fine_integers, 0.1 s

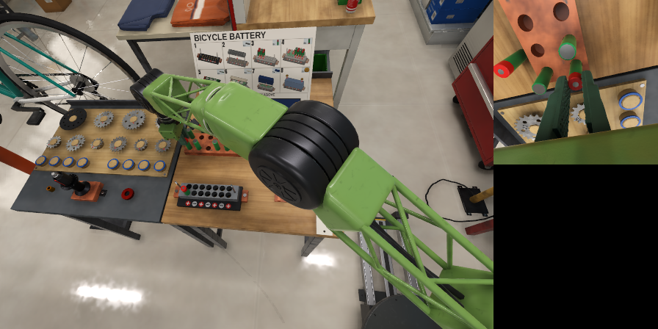R 1136 119 66, 0 0 -100, -64 77 0, 17. Camera 595 225 727, 41 -25 -88, -69 -71 -12
113558,11893,6557,-10674,29522,-45,1709

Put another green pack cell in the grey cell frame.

113328,12030,9498,-10674,29519,-46,1012
